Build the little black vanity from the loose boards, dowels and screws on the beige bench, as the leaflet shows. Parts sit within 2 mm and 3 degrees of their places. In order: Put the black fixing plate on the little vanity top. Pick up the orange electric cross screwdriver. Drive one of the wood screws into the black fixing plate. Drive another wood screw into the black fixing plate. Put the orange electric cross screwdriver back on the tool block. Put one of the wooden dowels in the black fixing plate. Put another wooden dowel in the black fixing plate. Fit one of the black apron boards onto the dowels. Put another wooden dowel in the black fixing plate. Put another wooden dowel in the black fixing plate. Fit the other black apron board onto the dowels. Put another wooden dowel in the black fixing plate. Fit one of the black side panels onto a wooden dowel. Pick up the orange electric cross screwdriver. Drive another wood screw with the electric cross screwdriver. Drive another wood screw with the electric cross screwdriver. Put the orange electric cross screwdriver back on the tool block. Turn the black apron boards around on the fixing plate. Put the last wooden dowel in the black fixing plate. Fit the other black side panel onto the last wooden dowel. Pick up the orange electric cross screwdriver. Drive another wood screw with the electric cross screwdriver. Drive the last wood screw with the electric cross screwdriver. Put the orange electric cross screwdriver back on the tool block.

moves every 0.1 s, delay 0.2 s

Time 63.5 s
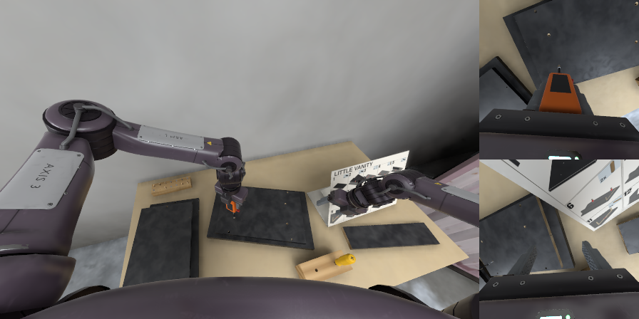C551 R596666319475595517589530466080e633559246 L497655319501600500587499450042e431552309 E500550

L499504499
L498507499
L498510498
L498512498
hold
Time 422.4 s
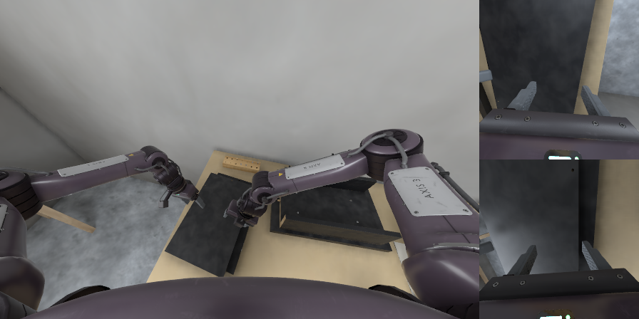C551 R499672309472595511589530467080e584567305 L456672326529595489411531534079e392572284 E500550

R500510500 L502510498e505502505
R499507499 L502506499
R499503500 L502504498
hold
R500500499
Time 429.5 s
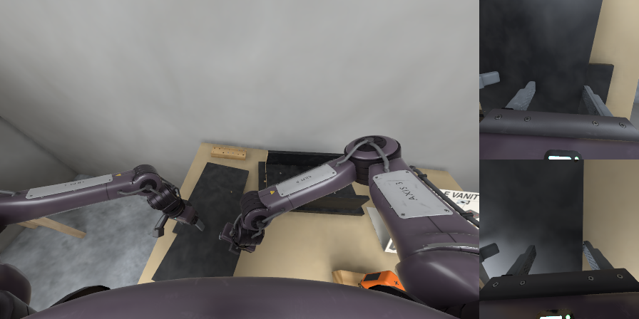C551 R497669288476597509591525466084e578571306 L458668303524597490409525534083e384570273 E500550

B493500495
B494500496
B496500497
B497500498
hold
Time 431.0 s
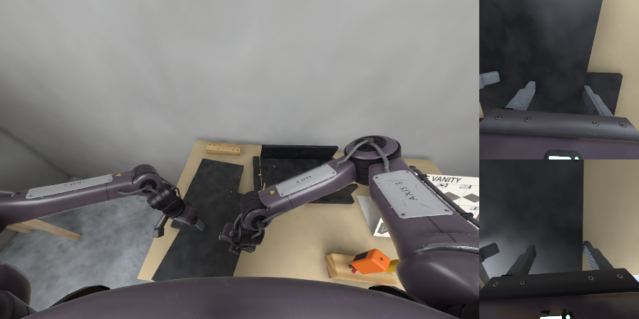C551 R497669287476597509591525466084e578571306 L458668303524597490409526534083e385570273 E500550

B490500494
B490500493
B490500494
B492500494
B493500495
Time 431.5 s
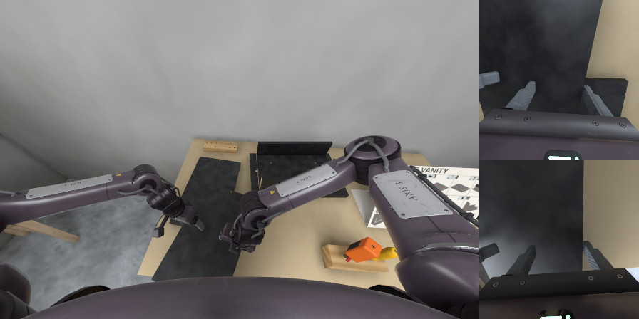C551 R497669288476597509591525466084e578571306 L458668303524597491409526534083e385570273 E500550

B494500496
B495500497
B496500498
hold
hold
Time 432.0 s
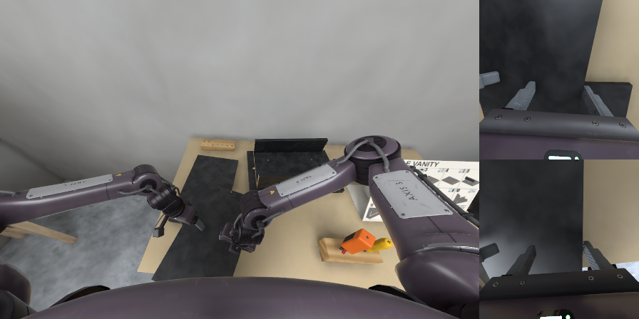C551 R497669288476597509591525466084e578571306 L458668303524597490409526534083e385570273 E500550

B499500499
B497499498
B495499497
B494500496
B493500495
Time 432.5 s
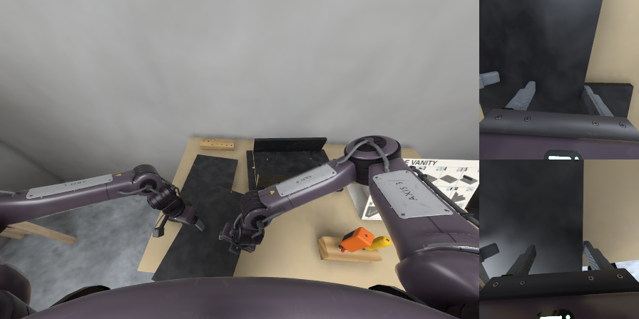C551 R497669287476597509591525466084e578571305 L458668303524597490409526534083e385570273 E500550

B492500495
B491500494
B490500494
B490500494
L516496493 B490500494
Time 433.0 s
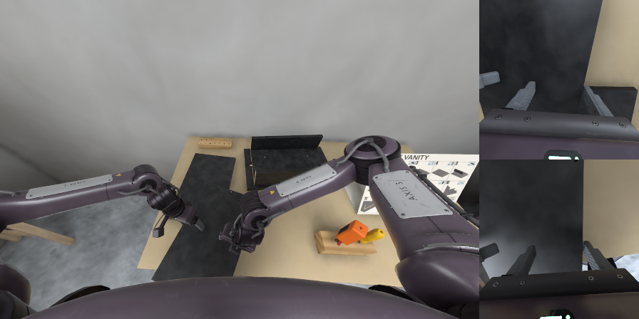C551 R497669287476597509591525466084e578571306 L458668303524597490409526534083e385570273 E500550

B491500493
B491500494
B491500494
B492500495
B493500496
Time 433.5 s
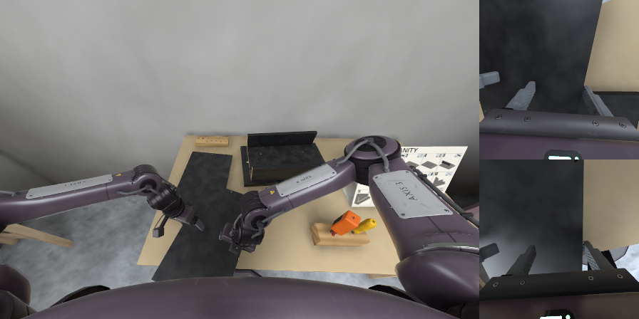C551 R497669288476597509591525466084e578571306 L458668303524597491409525534083e384570273 E500550

B494499497
B496499497
B498500498
hold
B498500499
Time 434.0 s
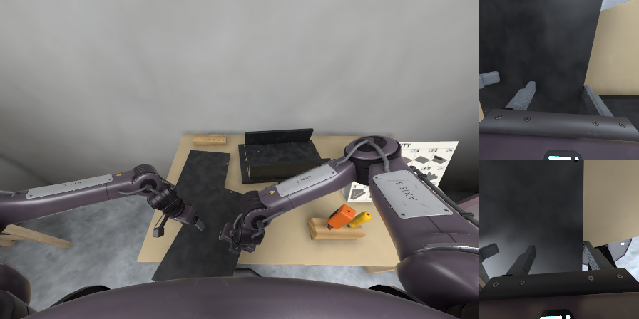C551 R497669288476597509591525466084e578571306 L458668303524597491409526534083e385570274 E500550

B496500497
B493500496
B492500495
B492500495
B494500496
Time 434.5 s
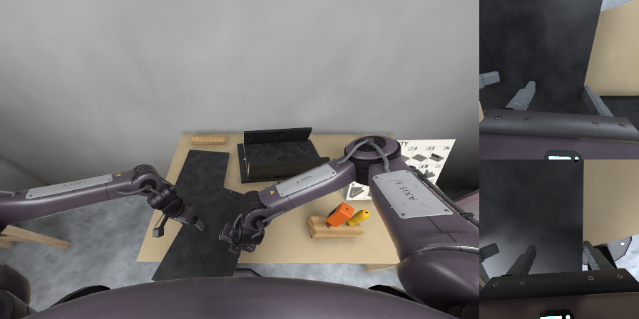C551 R497669287476597509591525466084e578571305 L458668302524597490409526534083e385570273 E500550

B496500498
hold
hold
hold
hold
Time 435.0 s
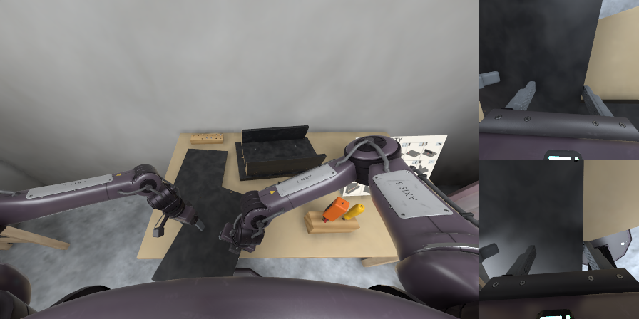C551 R497669288476597509591525466084e578571306 L458668303524597490409526534083e385570274 E500550

hold
hold
R490494507502500506500 L520498494498500494500
R496496511502498506500 L526500496498499494500
R505499516502496507500 L534502498499496494500
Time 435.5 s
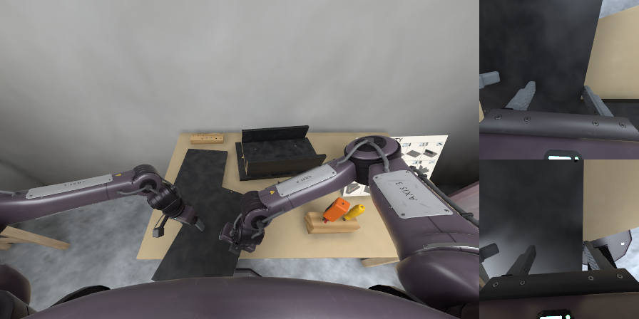C551 R497669288476597509591525466084e578571306 L458668303524597491409525534083e385570273 E500550

R514501519502494507500 L541504500499494494500
R520502521502493506500 L546505501499493493500
R523503522502492506500 L548506503499493493500
R524503522502492506500 L547506504499492494500
R525503521502492505500 L547506505500492494500
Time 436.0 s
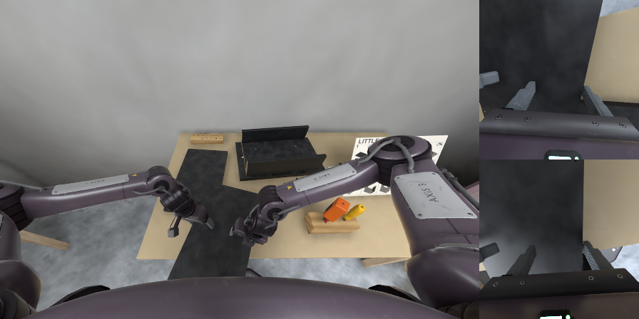C551 R509672293476597506593525475083e590568302 L468672305525597493407526524083e390575279 E500550

R526504521502492505500 L547506506500492494500
R526505520501491505500 L546506506500492494500
R524504519501492504500 L543504506500492495500
R522503517501492504500 L539503505501492495500
R515502512501494504500 L531501504501494496500
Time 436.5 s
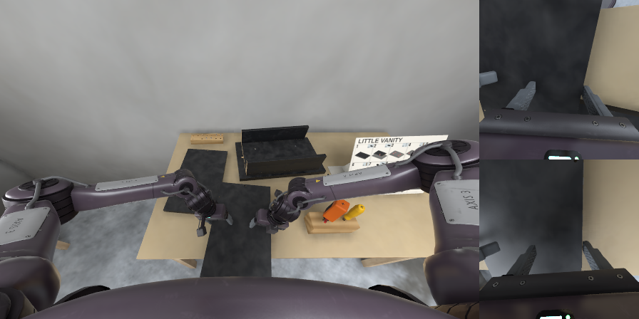C551 R528677304474596502596526490082e605563293 L486678309528596496405528509082e402584287 E500550

R507500507501496503500 L523499502500496496500
R500497503 L515497501
hold
L508495500
hold
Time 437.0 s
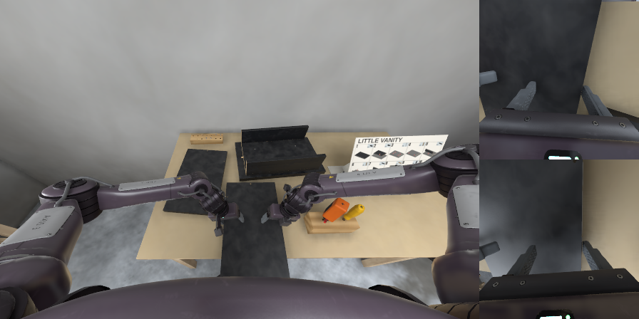C551 R539680310473596500596527499081e609562290 L496681311530596499404530500081e409589290 E500550

hold
R489497500501499503500 L510495500501500498500
R486499501501498504500 L512497499502499498500
R483501500502498505500 L513499499
R482502499 L515500499501499497500
